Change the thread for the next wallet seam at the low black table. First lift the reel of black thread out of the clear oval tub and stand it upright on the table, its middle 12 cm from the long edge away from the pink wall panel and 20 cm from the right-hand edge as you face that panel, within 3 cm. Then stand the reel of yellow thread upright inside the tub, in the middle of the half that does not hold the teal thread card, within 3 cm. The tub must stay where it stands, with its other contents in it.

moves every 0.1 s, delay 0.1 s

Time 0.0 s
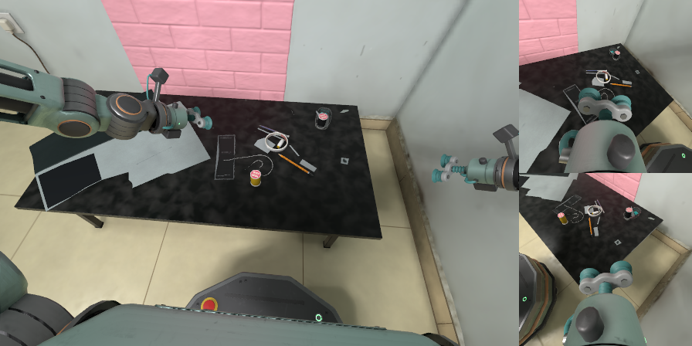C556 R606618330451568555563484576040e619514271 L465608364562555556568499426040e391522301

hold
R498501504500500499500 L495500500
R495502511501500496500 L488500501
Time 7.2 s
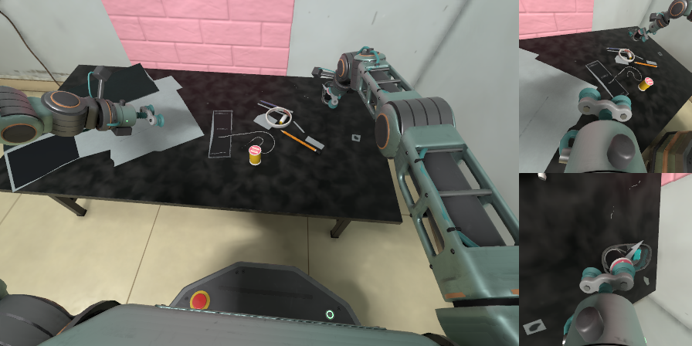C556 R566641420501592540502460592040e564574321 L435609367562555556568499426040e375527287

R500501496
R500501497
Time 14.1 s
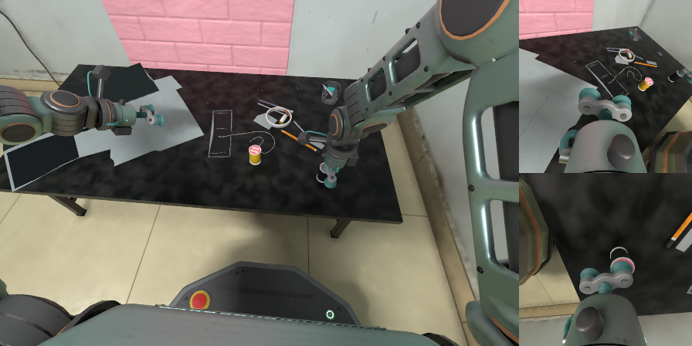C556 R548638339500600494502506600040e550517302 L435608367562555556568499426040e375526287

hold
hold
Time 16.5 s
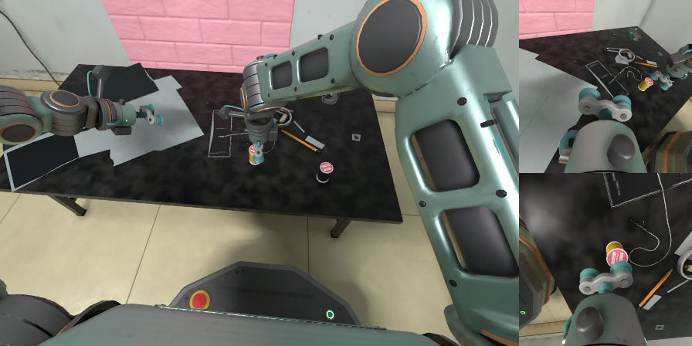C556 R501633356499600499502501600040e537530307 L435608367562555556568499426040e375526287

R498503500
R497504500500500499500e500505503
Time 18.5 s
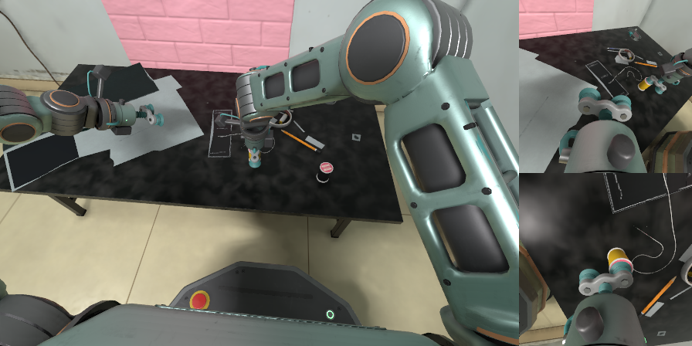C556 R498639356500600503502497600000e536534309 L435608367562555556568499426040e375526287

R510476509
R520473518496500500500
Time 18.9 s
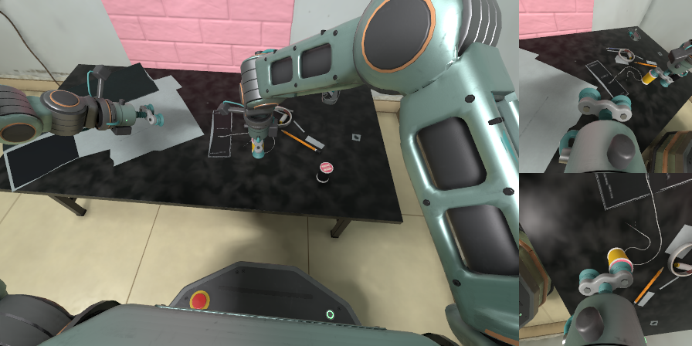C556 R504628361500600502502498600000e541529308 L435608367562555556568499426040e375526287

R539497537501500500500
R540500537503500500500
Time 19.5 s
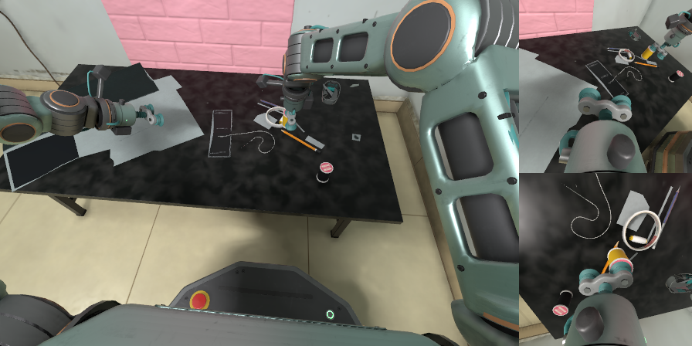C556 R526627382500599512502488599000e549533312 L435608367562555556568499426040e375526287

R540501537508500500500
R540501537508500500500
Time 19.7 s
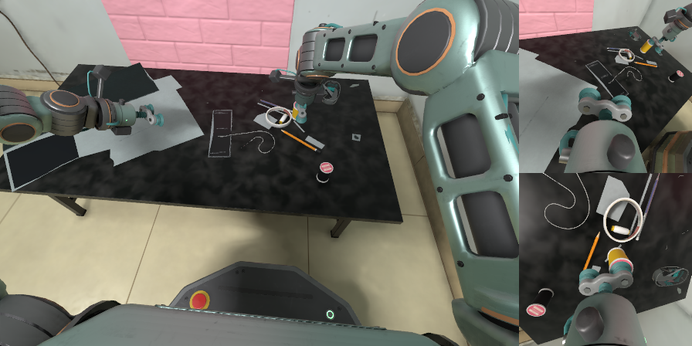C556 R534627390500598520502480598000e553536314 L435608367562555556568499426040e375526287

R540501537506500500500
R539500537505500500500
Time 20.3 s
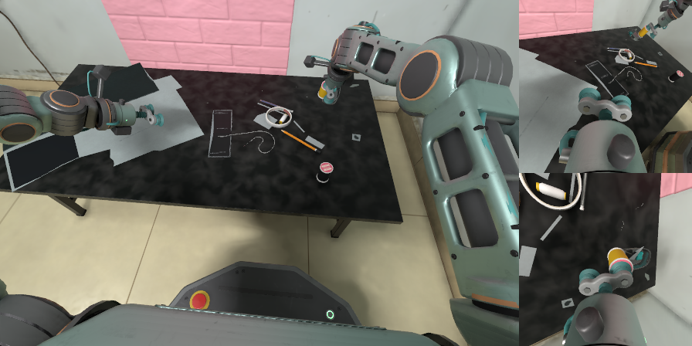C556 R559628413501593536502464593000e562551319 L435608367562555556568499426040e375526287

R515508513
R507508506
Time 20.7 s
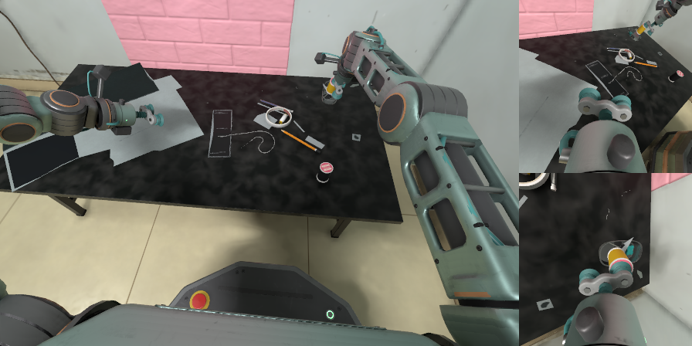C556 R566631420500593536502464593000e563569321 L435608367562555556568499426040e375526287

hold
R500501496496500500500
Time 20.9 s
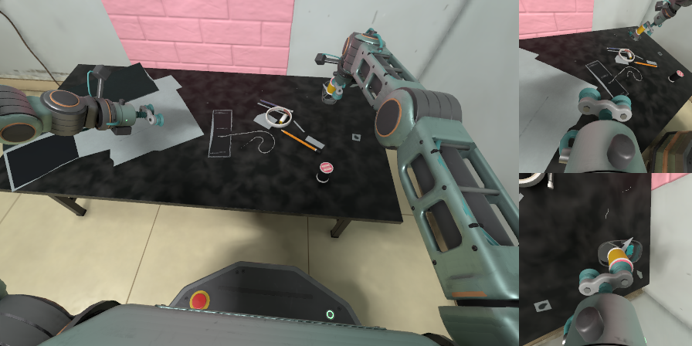C556 R566631420501593537501463593000e563570321 L435608367562555556568499426040e375526287

R500500496
hold
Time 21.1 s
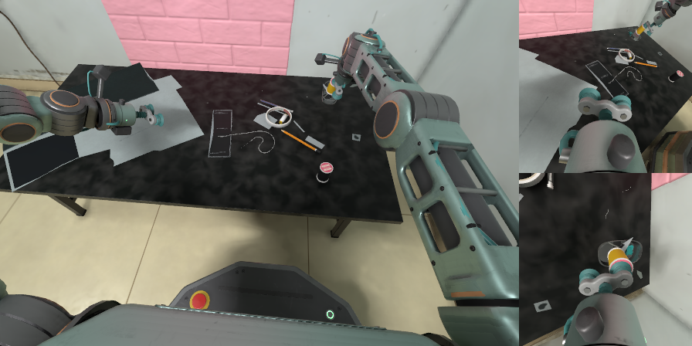C556 R566632420501593536501464593000e562571321 L435608367562555556568499426040e375526287

hold
hold
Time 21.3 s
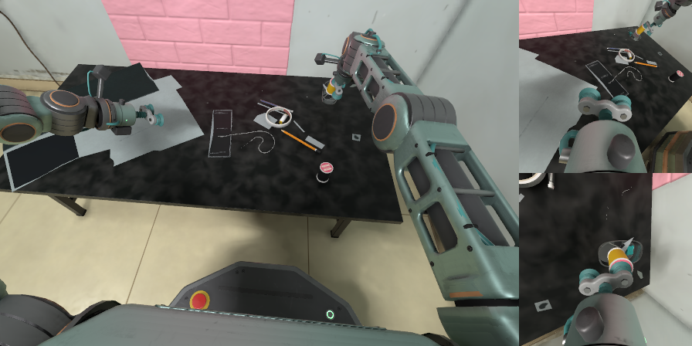C556 R566632420501593536501464593000e562572321 L435608367562555556568499426040e375526287

R500500497496501500500
Re496503500
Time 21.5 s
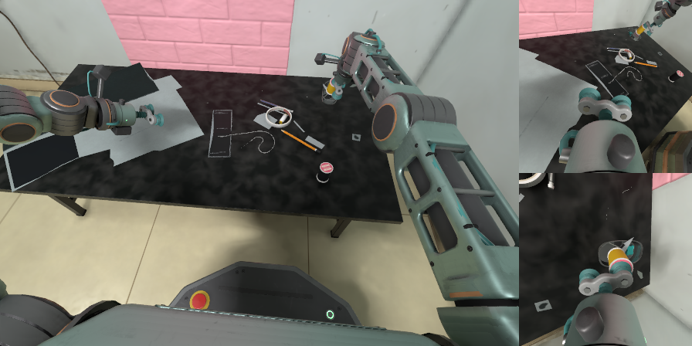C556 R566632420501593536502464593000e562572321 L435608367562555556568499426040e375526287

R499503495497500500500e498491500
R500503494e500476501
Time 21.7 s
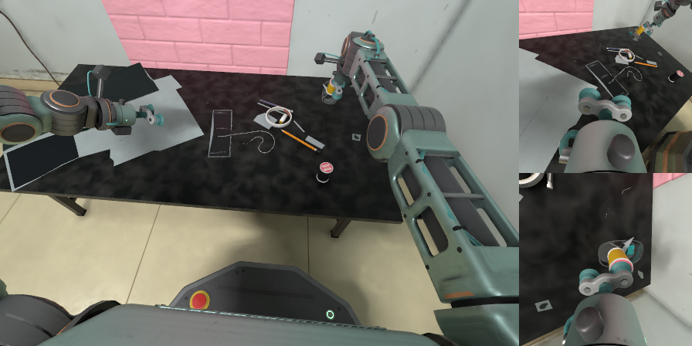C556 R566632420501594535502465594000e562577321 L435608367562556556568499426040e375526287

R500503493498500500500e500483500
R500506494e500494500 Le500500500
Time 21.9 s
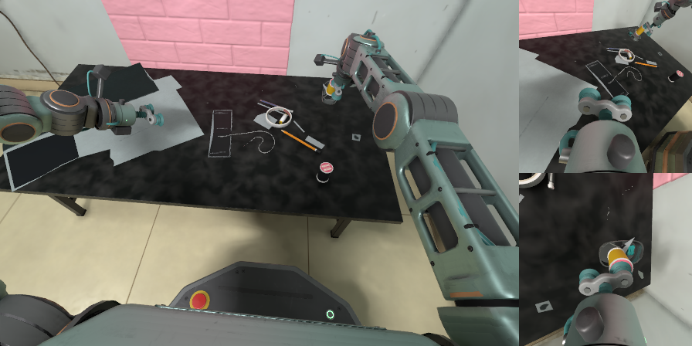C556 R566634420501593536502464593000e562571321 L435609367562556556568499426040e375527287

R499505495498500500500e501495500
R499507495498500500500e501499501
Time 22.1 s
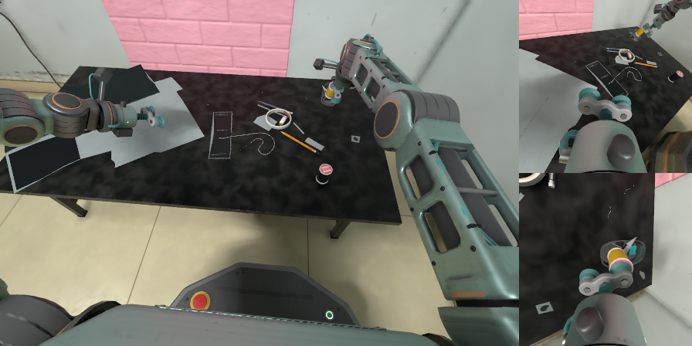C556 R566635419501593536502464593000e563568321 L435608367562556556568499426040e375527287

R500503496e500501500
R500505496e500506501
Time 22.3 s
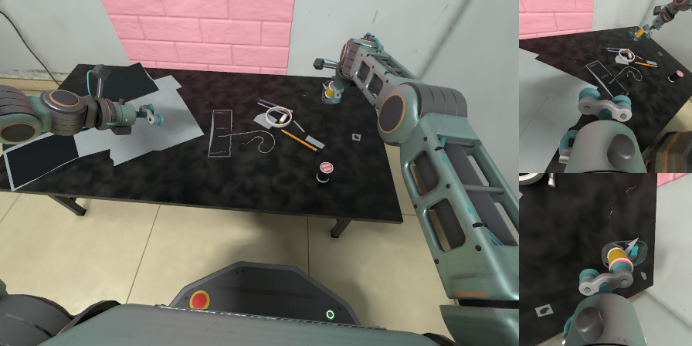C556 R566635419501593537502463593000e563567321 L435608367562555556568499426040e375526287

R500506498e499509501
R500506498e499508501
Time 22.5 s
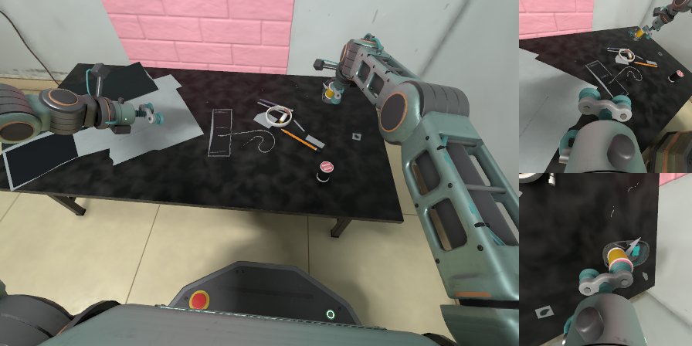C556 R566635419501593537502463593000e563567321 L435607367562555556568499426040e375526286

R500506497498500501500e499510501
R500506497e499511501
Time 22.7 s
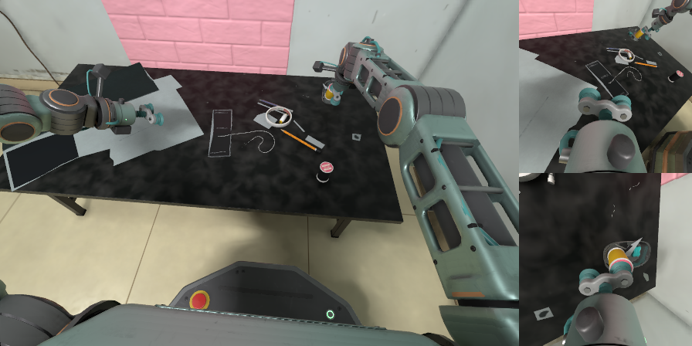C556 R566638419502593537502463593000e563569321 L435608367562555556568499426040e375527287

R501506497e499511500
R501505497e498508500
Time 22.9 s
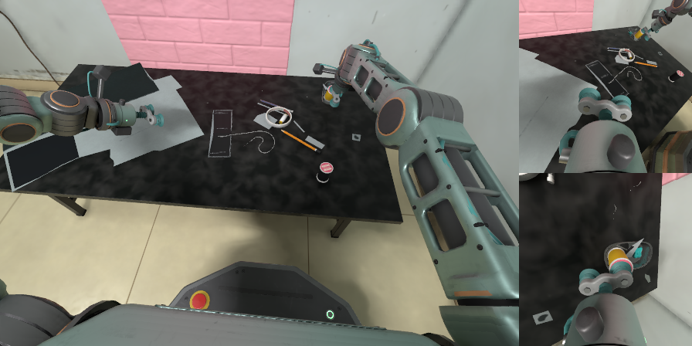C556 R566639419500593538503462593000e563570321 L435608367562555556568499426040e375526287

R500505497e498508500
R500505497e498509500
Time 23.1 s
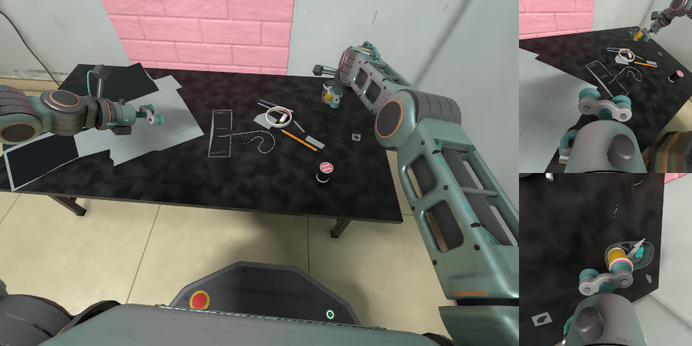C556 R566640419501593538503462593000e563571321 L435608367562555556568499426040e375526287

R500505497e498509500
R500506497e497510501
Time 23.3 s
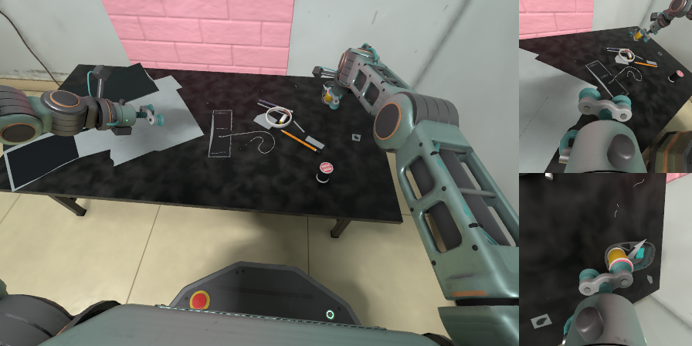C556 R566641419501593538503462593000e563572321 L435608367562555556568499426040e375526287

R500500499
R500500498
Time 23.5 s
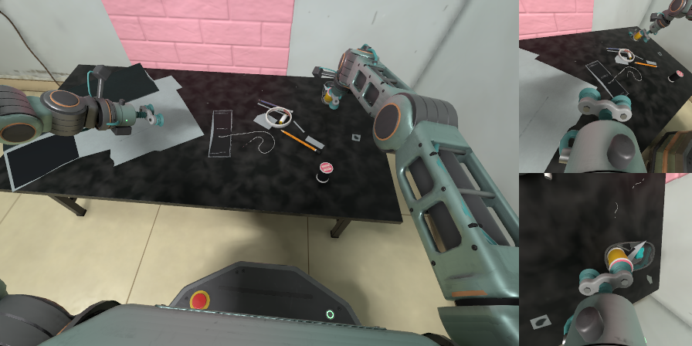C556 R566641419501592538503462592000e563573322 L435608367562555556568499426040e375526287

hold
hold
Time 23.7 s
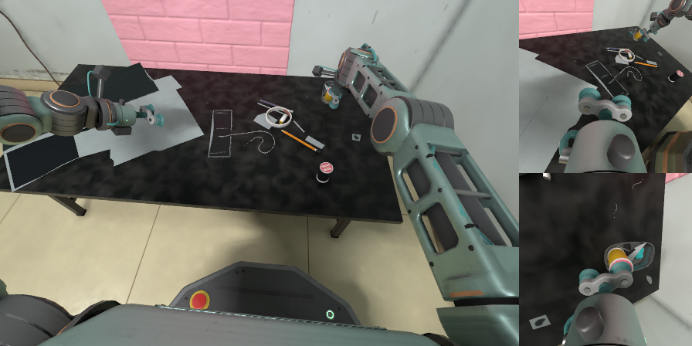C556 R566641419501593538502462593000e563574321 L435608367562555556568499426040e375526287

hold
hold
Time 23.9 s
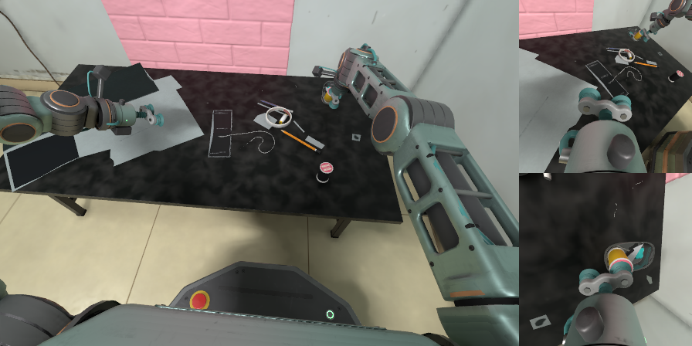C556 R566641419501593538502462593000e563574321 L435608367562555556568499426040e375526287

hold
R500501496500500500530
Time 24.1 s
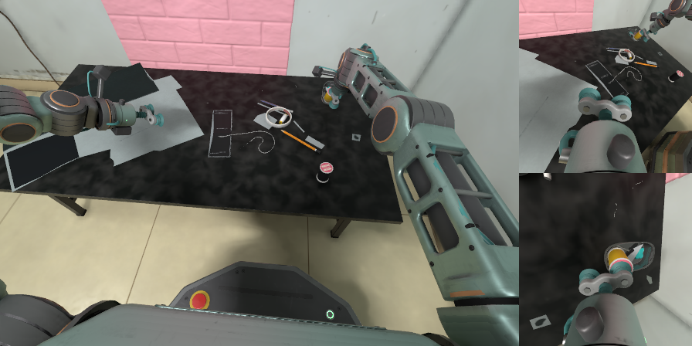C556 R566641419501593538502462593000e563574321 L435608367562555556568499426040e375526287

hold
R500501497498499499500
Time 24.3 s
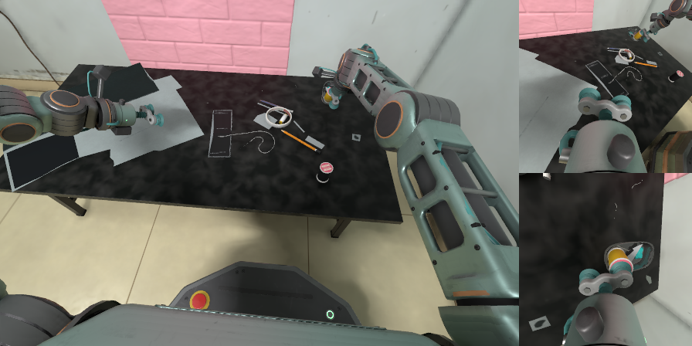C556 R565641419501592540502460592000e563572321 L435608367562555556568499426040e375526287

R501502499
R500501502500500500500
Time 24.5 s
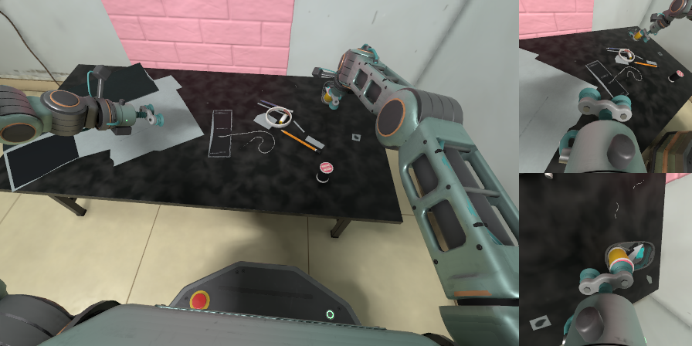C556 R566641419501592539501461592040e564571321 L435608367562555556568499426040e375526287

R500499504502500500500
R500499505503500500500
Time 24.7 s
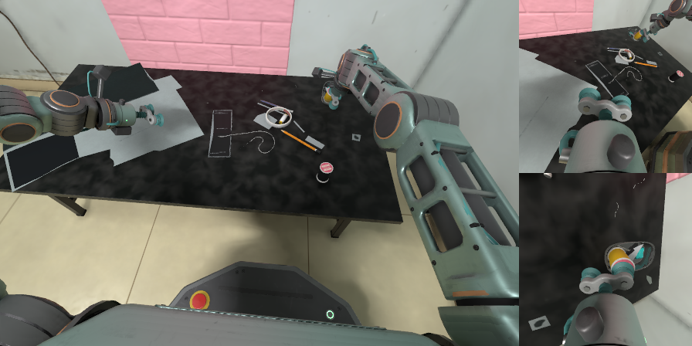C556 R566641419501592539502461592040e563572321 L435608367562555556568499426040e375526287

R500499505503500500500
R500497504
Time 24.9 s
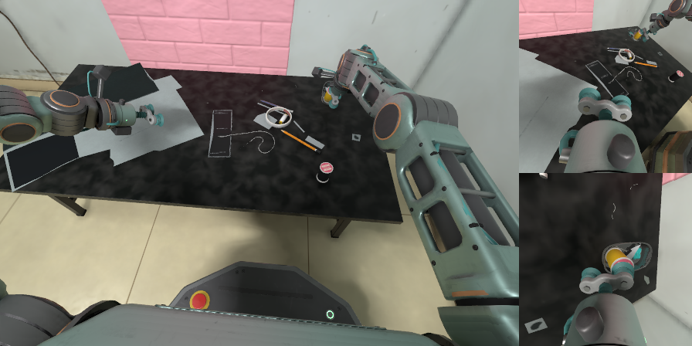C556 R566641420501591541502459591040e563572321 L435608367562555556568499426040e375526287

R500494503
R500488501
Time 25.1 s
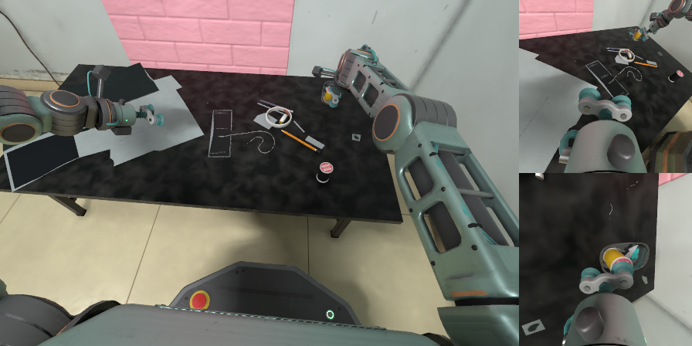C556 R566640421501591542502458591040e563573321 L435608367562555556568499426040e375526287

R501483499501500500500
R501477493505500500500
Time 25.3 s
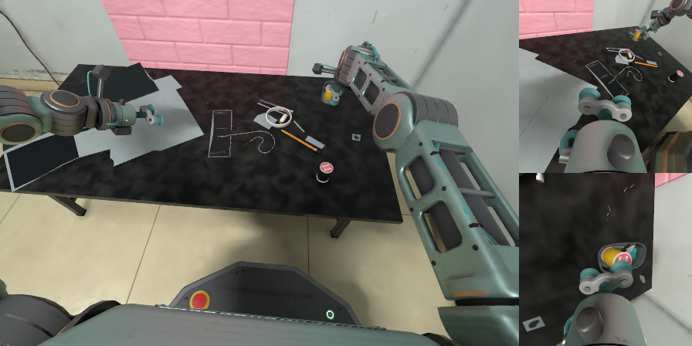C556 R566637421501590543502457590040e563569321 L435608367562555556568499426040e375526287

R500475486508500500500
R499473478511500500500
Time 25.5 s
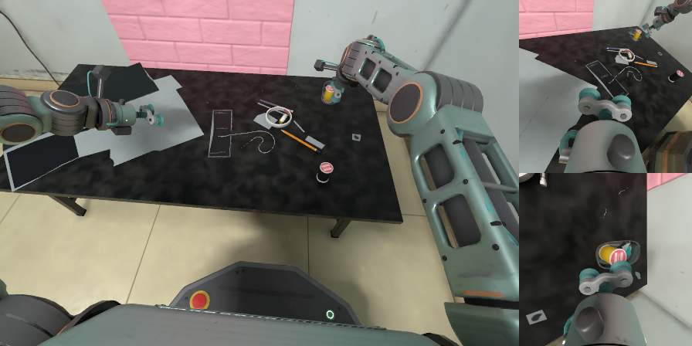C556 R566633419501589546502454589040e565563321 L435608367562555556568499426040e375526287

R499476470515500500500
R499479464518500500500
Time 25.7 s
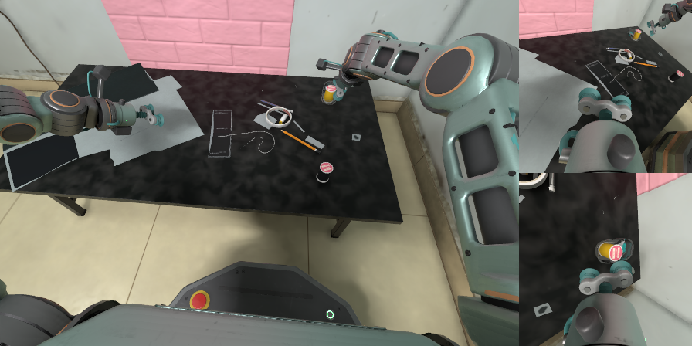C556 R566627415502584554502446584040e570549318 L435608367562555556568499426040e375526287

R499480461518500500500
R499483465515500500500e523468480
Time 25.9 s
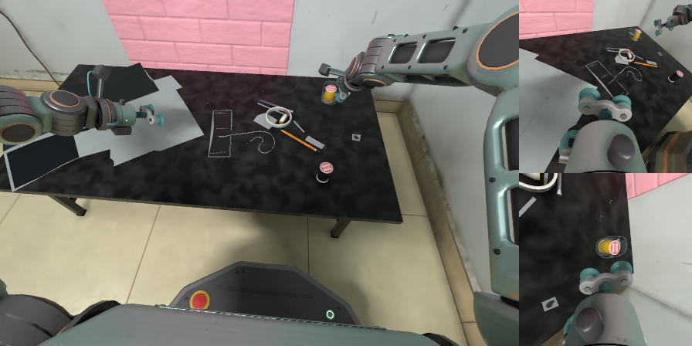C556 R565623407502576565501435576040e576537314 L435608367562555556568499426040e375526287

R499487472510500500500
R500492483505500500500
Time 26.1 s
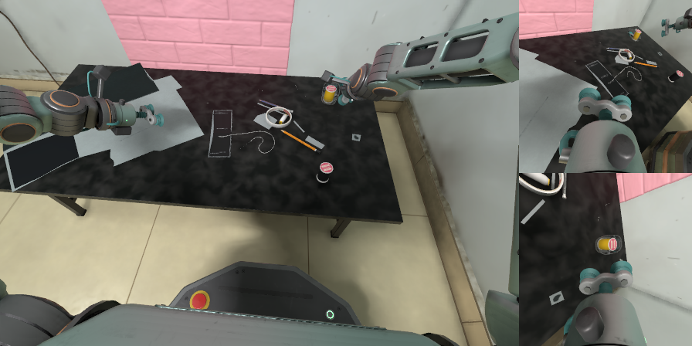C556 R565619399502568573501427568040e583528308 L435608367562555556568499426040e374526287

R500497492
hold
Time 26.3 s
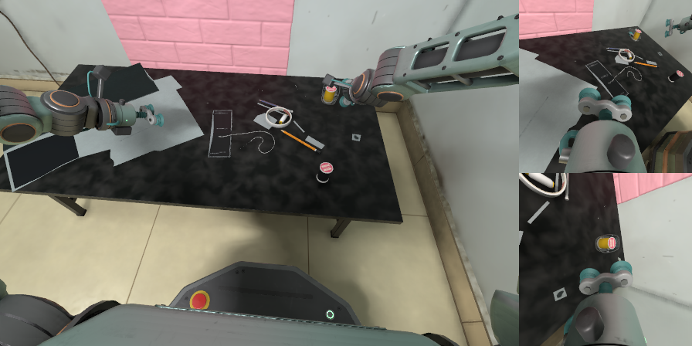C556 R565618397502567575501425567040e583527307 L435608367562555556568499426040e375526287

R500501500
hold
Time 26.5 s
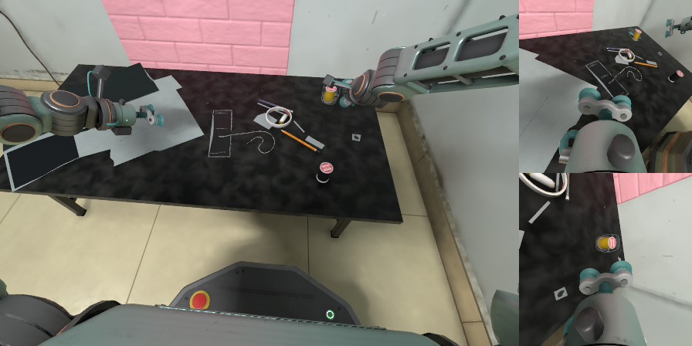C556 R565618397502567574501426567040e583527306 L435608367562555556568499426040e375526287

hold
hold
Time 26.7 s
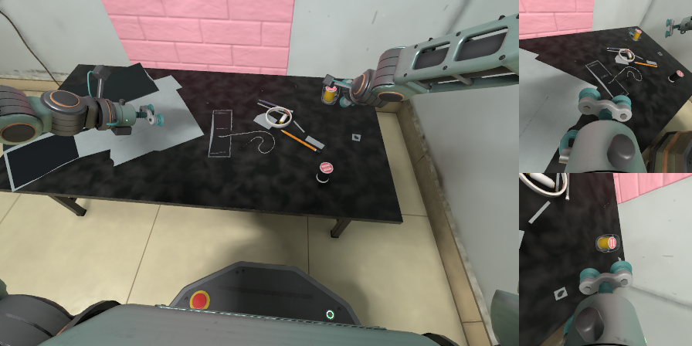C556 R565618397502567574501426567040e583527307 L435608367562555556568499426040e375526287

hold
hold
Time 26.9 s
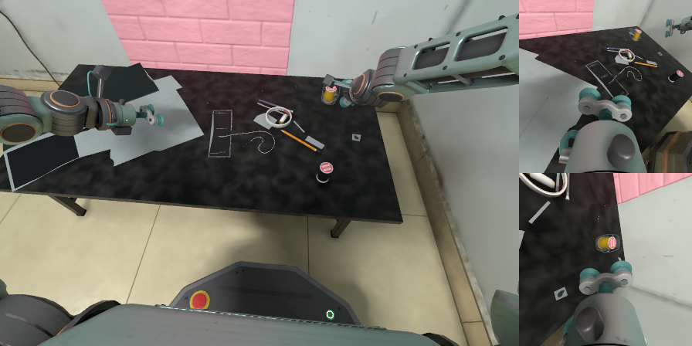C556 R565618397502567574501426567040e583527307 L435608367562555556568499426040e375526287

hold
hold
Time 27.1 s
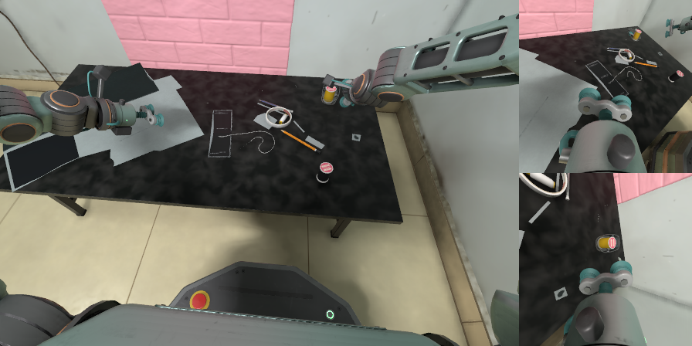C556 R565618397502567574501426567040e583527307 L435608367562555556568499426040e375526287

done
